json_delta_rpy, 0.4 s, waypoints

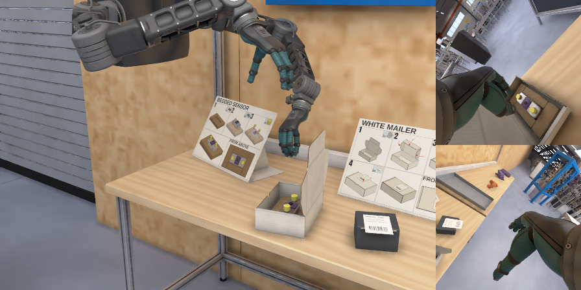R 638 -151 527, 0 0 -100, 100 0 0, 96, tips 15 -12 123, 21 106 124, 4 106 125, -13 107 122. L 490 189 220, 20 -1 -98, 7 100 1, 26, tips 15 -27 125, 21 -67 126, 4 -68 125, -13 -68 122. Base. Camera 1344 -1138 758, -63 71 -31, 75 66 -2

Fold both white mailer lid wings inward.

{"right": {"position": {"x": -0.1, "y": 0.2, "z": -0.3}}, "left": {"position": {"x": 1.3, "y": 41.8, "z": 22.8}, "rotation": {"roll": 4.1, "pitch": 0.2, "yaw": -32.1}, "grip": 0.28, "thumb": {"thumb_x": 0.3, "thumb_y": -0.2, "thumb_z": -0.1}, "index": {"index_x": 0.0, "index_y": -0.5, "index_z": -0.1}, "middle": {"middle_x": 0.0, "middle_y": 0.1, "middle_z": 0.0}, "ring": {"ring_x": 0.0, "ring_y": 0.1, "ring_z": 0.0}}, "base": {"forward": 0.6, "left": 0.1, "turn_left": 0.0}}
